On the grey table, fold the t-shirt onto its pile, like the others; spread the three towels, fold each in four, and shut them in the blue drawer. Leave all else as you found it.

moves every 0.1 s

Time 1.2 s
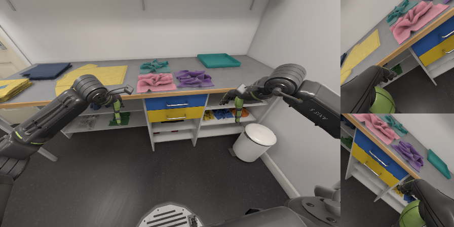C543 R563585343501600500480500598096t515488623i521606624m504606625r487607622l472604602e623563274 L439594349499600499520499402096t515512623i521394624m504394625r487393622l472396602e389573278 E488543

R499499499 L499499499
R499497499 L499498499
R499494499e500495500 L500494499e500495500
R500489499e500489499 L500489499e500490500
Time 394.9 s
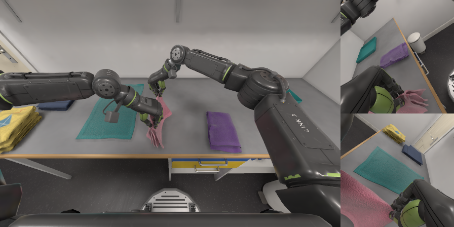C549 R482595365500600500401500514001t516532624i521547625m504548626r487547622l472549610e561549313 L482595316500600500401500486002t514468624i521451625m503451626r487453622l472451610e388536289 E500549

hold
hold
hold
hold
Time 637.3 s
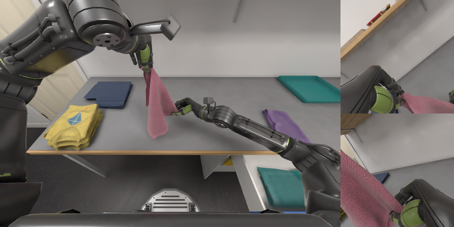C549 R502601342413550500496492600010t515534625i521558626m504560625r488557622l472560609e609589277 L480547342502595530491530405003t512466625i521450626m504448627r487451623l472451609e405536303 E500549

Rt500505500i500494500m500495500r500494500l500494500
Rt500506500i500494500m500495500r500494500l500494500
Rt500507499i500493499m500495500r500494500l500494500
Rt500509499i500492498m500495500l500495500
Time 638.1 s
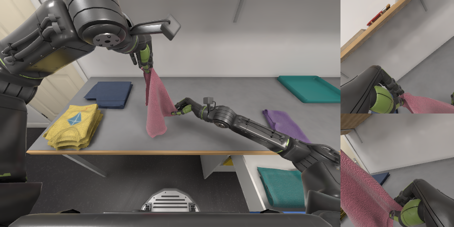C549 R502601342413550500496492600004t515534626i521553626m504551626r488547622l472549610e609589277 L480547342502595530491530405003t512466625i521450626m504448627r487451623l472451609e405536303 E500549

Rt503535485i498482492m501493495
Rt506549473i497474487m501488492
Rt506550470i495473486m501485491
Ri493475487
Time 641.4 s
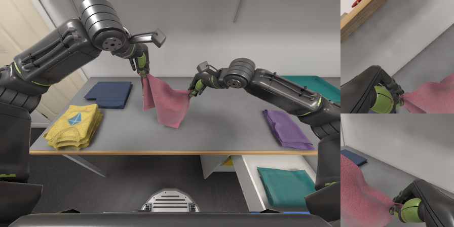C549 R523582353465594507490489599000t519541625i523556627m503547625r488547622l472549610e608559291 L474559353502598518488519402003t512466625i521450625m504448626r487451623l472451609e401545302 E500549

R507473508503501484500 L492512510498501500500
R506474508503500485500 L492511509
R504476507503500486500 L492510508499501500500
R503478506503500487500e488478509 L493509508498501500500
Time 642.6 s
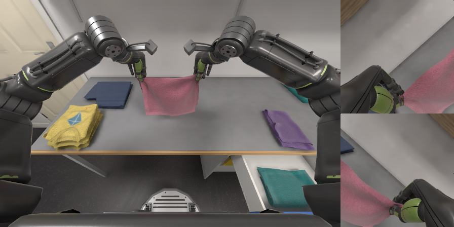C549 R528567359498599514486486598000t519542625i523556627m503547625r488547622l472549610e599545298 L469567359502599514486514402003t512467625i521450625m504448626r487451623l472451609e398550300 E500549

hold
hold
hold
hold
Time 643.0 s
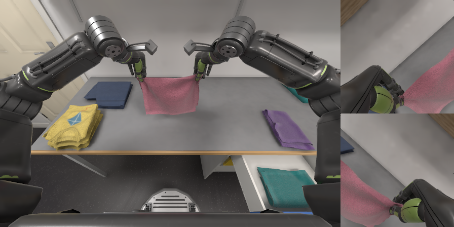C549 R528567359498599514486486598000t519542625i523556627m503547625r488547622l472549610e599545298 L469567359502599514486514402003t512467625i521450625m504448626r487451623l472451609e398550300 E500549

hold
hold
hold
hold
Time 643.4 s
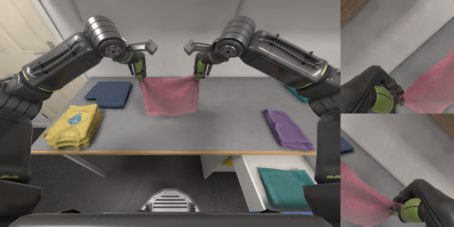C549 R528567359498599514486486598000t519542625i523556627m503547625r488547622l472549610e599545298 L469567359502599514486514402003t512467625i521450625m504448626r487451623l472451609e398550300 E500549

hold
hold
hold
hold
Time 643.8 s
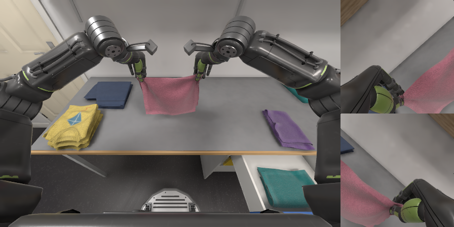C549 R528567359498599514486486598000t519542625i523556627m503547625r488547622l472549610e599545298 L469567359502599514486514402003t512467625i521450625m504448626r487451623l472451609e398550300 E500549

hold
R500499490 L500499490499500500500
R501499480499500500500 L499499480498500500500
R502499475498500500500 L498499476498501500500
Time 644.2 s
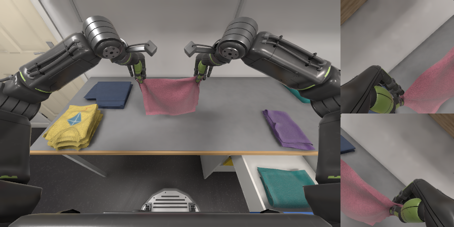C549 R528567355498599513486487598000t519542625i523556627m503547625r488547622l472549610e601545297 L469567355502599513486513402003t512467625i521450625m504448626r487451623l472451609e397549299 E500549

R502500475498499499500 L499499475498501501500
R501501475498499499500 L499501475498500501500e493497495
R501501476497500500500 L499501475497500500500
R501501475497500500500 L499502475497501500500
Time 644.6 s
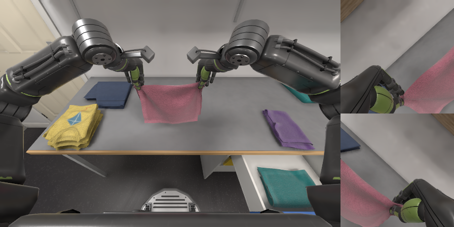C549 R529567345498599510486490598000t519542625i523556627m503547625r488547622l472549610e604544295 L468567345501600510485510402003t512467625i521450625m504448626r487451623l472451609e394548297 E500549

R501502475497499499500 L499502475497501501500
R501503474497499499500 L499503474497501501500
R501504473496499499500e506497495 L500503473496501501500
R500506472495499499500 L500506472495500501500
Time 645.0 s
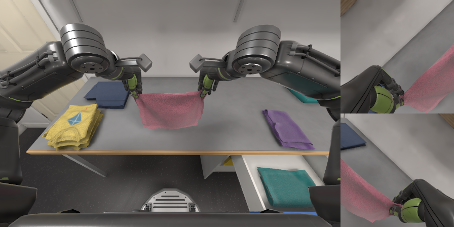C549 R529569333499600505484495599000t519542625i523556627m503547625r488547622l472549610e606544293 L468569333500600505484505401003t512467625i521451625m504448626r487451623l472451609e392548296 E500549

R500508473495499499500 L501508473495500500500
R500511476495499499500 L501511476495501501500
R500513482495499499500 L500513482495501501500
R499515493494500499500 L500515493494501501500
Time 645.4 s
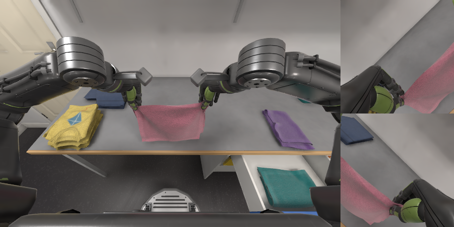C548 R529574323500600498483502599000t519542625i523556627m503547625r488547622l472549610e607545292 L468574323499600498483498401003t512467625i521451625m504448626r487452623l472451609e391550295 E500549

R499517504493500499500 L500517504493501501500
R499519515493500499500 L500520515493500501500
R500521522493500499500 L500521522493500501500
R500521524494500499500 L500520525494500501500
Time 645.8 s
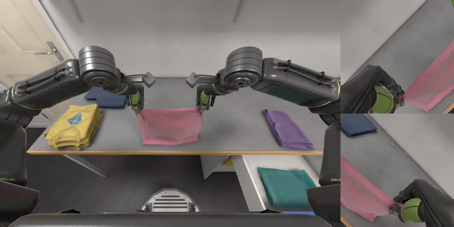C549 R529583328502599487483513598000t519542625i523556627m503547625r488547622l472549610e605549294 L468583329498599487483487402003t512467625i521451625m504448626r487452622l472451609e392555296 E500549

R500519525495500499500 L500519525494499501500
R500518527495501499500 L500519526494499501500e508505506
R500518528495501499500 L500518528495499501500
R500519529495501499500 L500518529496499501500t510451472
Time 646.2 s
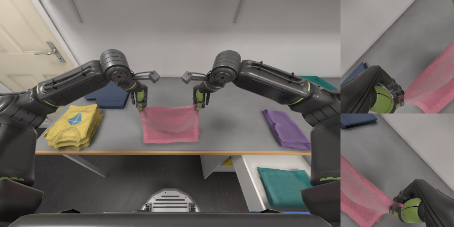C549 R529592340503598479484521596000t519542625i523556627m503547625r488547622l472549610e601554297 L468592340496597478484478404003t512467625i521451625m504448626r487452622l472451609e396558299 E500549

R500520528495501499500 L500520528496499501500
R500520527497501499500e487505509 L500521528497499501500
R500521527498501500500 L500521527498499500500
R500521526499501500500 L500521525
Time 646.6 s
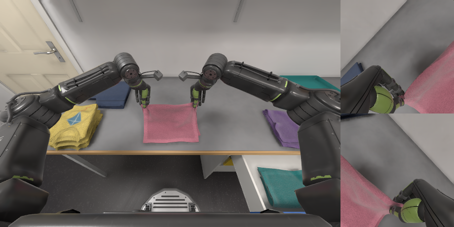C549 R529601353504596472486528595000t519542625i523556627m503547625r488547622l472549610e595556301 L468601353496596472486472405003t512467625i521451625m504448626r487452622l472451609e402561302 E500549

R500521525499501500500 L500521525499500500500
R500521524 L500521524498500500500
R500520523499500499500 L500520523499499500500
R500519521499500499500 L499519521
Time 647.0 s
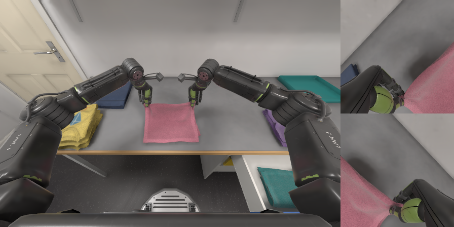C549 R529611364504595470486530594000t519542625i523556627m503547625r488547622l472549610e589561304 L468611364496595470486469406003t512467625i521451625m504448626r487452622l472451609e408565305 E500549

R500517519499501500500 L499517519500499501500e515503506
R500515517 L500515517e515502506
R500514516 L501513517e515503505
R500514515 L500514515
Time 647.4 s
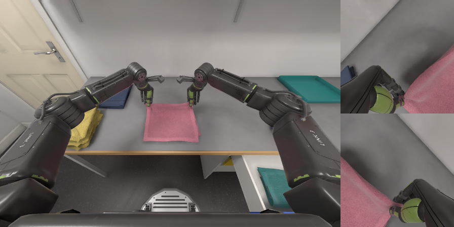C549 R529619372504595469487532594000t519542625i523556627m503547625r488547622l472549610e582564307 L468619372495595469487469406003t512467625i521451625m504448626r487452622l472451609e415567307 E500549

R500512515501501500500 L500512514
R500512513 L500512513500499500500
R500511511 L500510512
R500509510 L500509511
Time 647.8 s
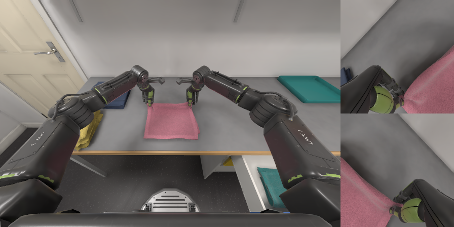C549 R529625378504595469488531594000t519542625i523556627m503547625r488547622l472549610e576566308 L468625378495595469488468406003t512467625i521451625m504448626r487452622l472451609e421569309 E500549

R499508510 L500509510
R500508509 L500508509
R500507508 L500507508
R500506507500501500500 L499506507501499500500
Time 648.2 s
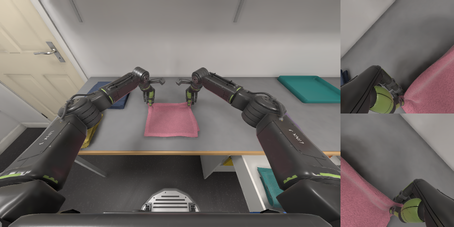C549 R529629383504595469488531594000t519542625i523556627m503547625r488547622l472549610e571568310 L468629383495595469488469406003t512467625i521451625m504448626r487452622l472451609e426570310 E500549

R500505505 L500505505
R500503502 L499503502
L500500500
hold
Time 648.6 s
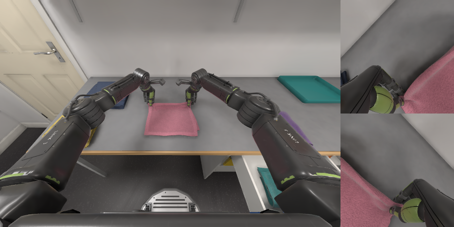C549 R529631385503595469488531594000t519542625i523556627m503547625r488547622l472549610e568569310 L468631385496595469488469406003t512467625i521451625m504448626r487452622l472451609e428571310 E500549

hold
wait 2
Rt503541476i496471486m502493495r500502500l500502500 Lt509456477i497521489m501512493r500499500l500498501
Rt499518491i498489495m501505499r499512501l498509501 Lt506476490i499504497m500499497r499489501l498490502
Rt497490499i499509499m501521502r499521500l498521501 Lt503502498i500482501m499487499r500479500l499480501
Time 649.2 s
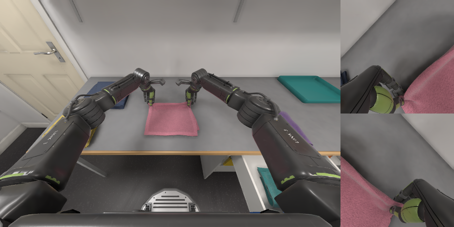C549 R529631385503595469488531594000t518542624i522558627m504550624r487554622l471554610e568569310 L468631385496595470488469406004t512466624i521449626m506445625r487446623l471445610e428570310 E500549

Rt497478500i499516499m500524501r500523500l500520500 Lt503513500i499482500m498484500r500479499l500478500
Rt496475500i498519498m501523501r501515499 Lt503518501i499478499m499482500r501485499l502485499
Ri499512498m500511499r501508499l501507499 Lt501514501i500486499l501492499
Rt499495500i500503499m500503500l501505499 Lt500504500i500494500m500495500l501497499
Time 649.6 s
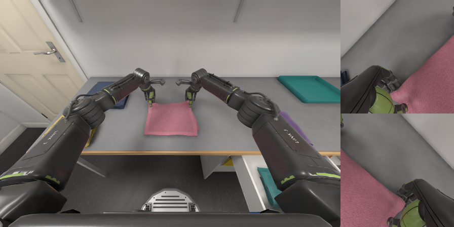C549 R529631385503595469488531594042t514519624i521575625m504575625r488573621l472573610e568569310 L468631385496595470489469406040t515481625i521425625m504426625r487427622l472426609e428570310 E500549

Ri500498500m500499500r500501500
Rt501502500m500498500 Li500502500
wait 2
R500498499
hold
R500499499
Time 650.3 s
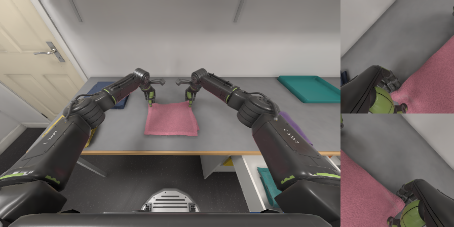C549 R529631385503595469488531594038t515520624i521573625m504573625r488574622l473575609e568569310 L468631385496595470488469406038t515480624i521427625m504427625r487427622l472425609e429570310 E500549

R500499499 L500499499
hold
R500498499501500500500 L500498499
R500498500 L500498500501500499500
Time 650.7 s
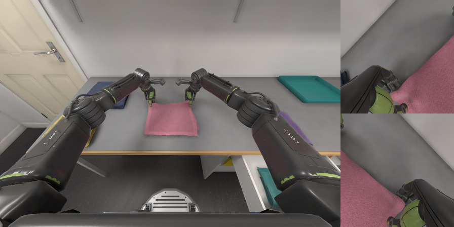C549 R529631385503595470488530595038t515520624i521573625m504573625r488574622l473575609e568569310 L468631385496595470488469406038t515480624i521427625m504427625r487427622l472425609e429570310 E500549

R500498501502500500500 L500498501502500499500
R500498503503500500500 L499498503502500500500
R500497505503500500500 L499497505502500500500
R500496506503500501500 L500496506503500500500
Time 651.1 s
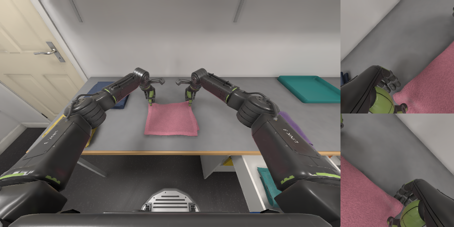C549 R529630388503596473488527596038t515520624i521573625m504573625r488574622l473575609e568569310 L468630388497596473488472405038t515480624i521427625m504427625r487427622l472425609e429570310 E500549

R500495505503500501500 L500494505504500500500
R500493503504500500500 L500493503504500499500
R500486502506500501500 L500486502506500499500
R501476500508500501500 L500476500509500499500
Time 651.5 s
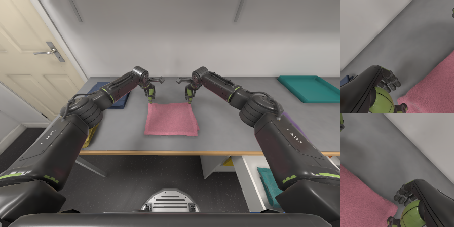C549 R529626390502598480488520597038t515520624i521573625m504573625r488574622l473575609e570568310 L468626390497598481488480403038t515480624i521427625m504427625r487427622l472425609e427570310 E500549

R501474498509500501500e520489497 L500474498509500499500
R501480496509499501500e519492496 L499480496508501499500e482495496
R502488491508498501500 L498488490508502499500e478497494
R504494482506497501500 L496494482507503499500
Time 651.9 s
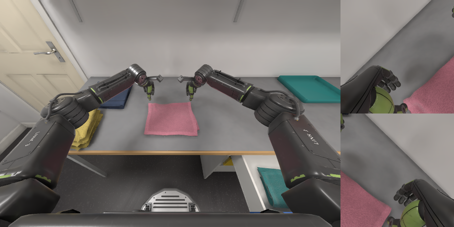C549 R530618388501600493486507599038t515520624i521573625m504573625r488574622l473575609e580564308 L467618388499600494486494401038t515480624i521427625m504427625r487427622l472425609e417567308 E500549

R506497471505496501500 L495498471505504499500
R508498462505496501500 L493498462504504499500
R509498455505496501500 L492497455504504499500
R510498450504497502500 L491498450504504499500
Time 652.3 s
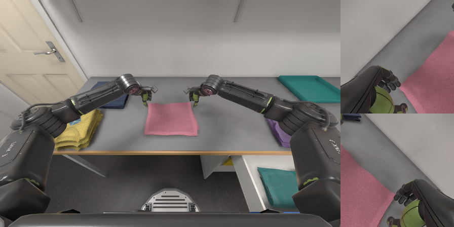C549 R533618371500600502480498598038t515520624i521573625m504573625r488574622l473575609e596566299 L464618371500600501480501402038t515480624i521427625m504427625r487427622l472425609e401570299 E500549

R510499448503497501500e535500473 L491499448504503499500
R510499448503497501500 L491500447504503499500
R510500448503497501500 L491500448503503499500e471499472
R510500449503497500500 L491500449502503500500
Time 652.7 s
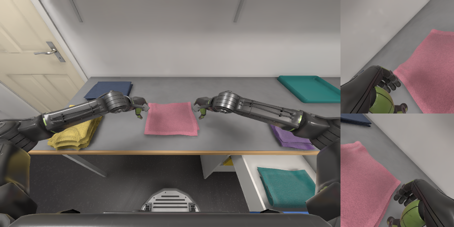C549 R538618349498600508476492597038t515520624i521573625m504573625r488574622l473575609e611567286 L460617349502600508476508403038t515480624i521427625m504427625r487427622l472425609e386571287 E500549

R508500461502498500500 L493500461502502500500
R504499482 L497500482
hold
R499500501
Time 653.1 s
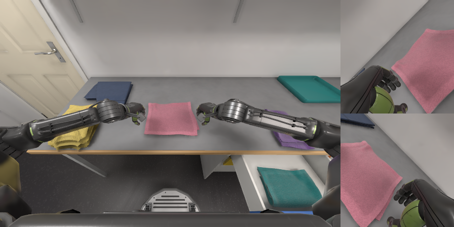C548 R539618342497600509475491596038t515520624i521573625m504573625r488574622l473575609e616567280 L459618342502600509475509404038t515480624i521427625m504427625r487427622l472425609e381571281 E500549

hold
hold
hold
R501498498 L500498498
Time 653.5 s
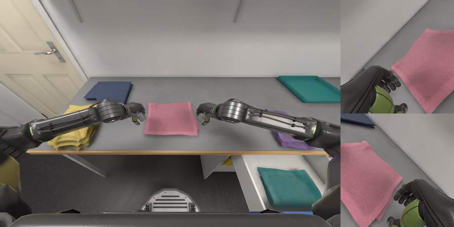C548 R539618342497600509475491596038t515520624i521573625m504573625r488574622l473575609e616567281 L459618342502600509474509404038t515480624i521427625m504427625r487427622l472425609e381571281 E500549

hold
hold
hold
R494505495500503500500t500503500i500498500m500499500r500497500l500497500 L503505496500497500500t500496499i500501500m500501499r500503500l500503500
R489512492500507500500t501517497i500491499m500496499 L506511492500493500500t501484497i500507499m500505499
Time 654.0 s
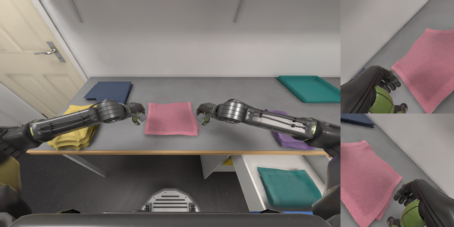C549 R538619341498600508477491597037t515521624i521573625m504573625r488573622l473575609e615568281 L459618341502600509476509403038t515479624i521427625m504427625r487427622l472425609e382572282 E500549

R487516490500510500500t500506500i500497500m500499500 L507515491500490500500t500494499i500502500m500502500
R487516490500511500500t501519495i500490498m500494499 L507516491500489500500t501483496i500508499m500505499
R488515491500512500500t499493502i500502501m500499501 L507516492500488500500t500499500i500501500m500501500
R491515493500513500500e483513512 L506515493500487500500t499508502i500499501m500500501
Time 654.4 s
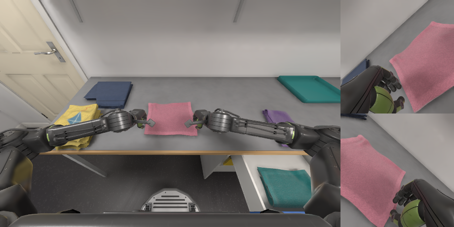C549 R533626337499600509493491599016t516536622i521565624m504568625r488571622l473573609e609575286 L462626338501600509493509401017t516464621i521434624m504432624r487430622l472428609e387578284 E500549

R494514495500508500500 L503514495500492500500t499512503
R497512497i500502500m500501500 L501512497
R499510498t500498500 L501510498i500499500
R499509498 L501509499
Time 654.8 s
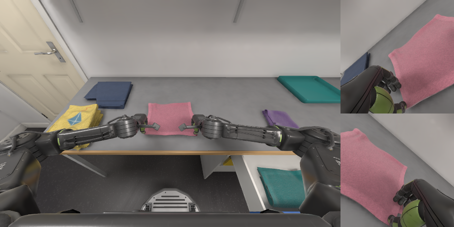C549 R531632336499600509500491600031t515524625i521569626m504570625r488571622l473573609e606579287 L463632337500600509500509400031t515476624i521431626m504430626r487430622l472428609e389583285 E500549

R499507498 L501508499
R499505499 L500506499
R500503499 L500503499
R500503499 L500502499
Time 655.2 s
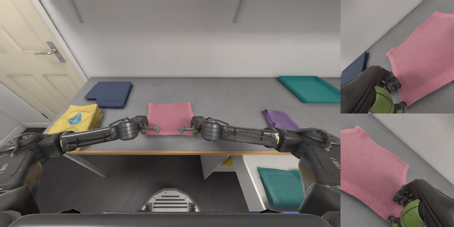C548 R531634336499600509500491600031t514524625i521569625m504570625r488571622l473573609e605580287 L464635337500600509500509400031t515476624i521430625m504430626r487430622l472428609e389584284 E500549

hold
Rt501500500
Lt500501500
Ri500501500
Rt501506500i500495500m500495500r500495500l500495500 Lt500495500i500505500m500506500r500506500l500505500
R500502501 L500500501
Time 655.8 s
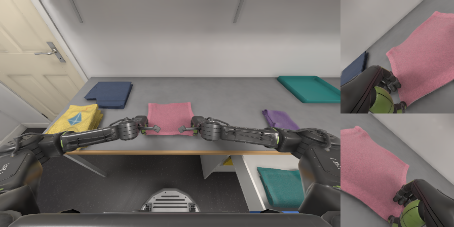C548 R531635336499600509500491600030t514524625i521569625m504569625r488570622l473572609e605580287 L464635337500600509499509400030t515475624i521431625m504431626r487431622l472429609e390584285 E500549

R500502503i500495500m500495500r500495500l500495500 L500501503i500505500m500506499r500506499l500505500
R500502504t500506500i500494500m500495500r500495500l500495500 L500500505t500495500i500506500m500506500r500506499l500505500
R500502504t500506500i500495500m500495500r500495500l500495500 L500500505t500495500i500506500m500506500r500506500l500505500
R500502505t500506499i500495500m500496500r500495500l500495500 L500501505t500495500i500505500m500505500l500505500e501496504
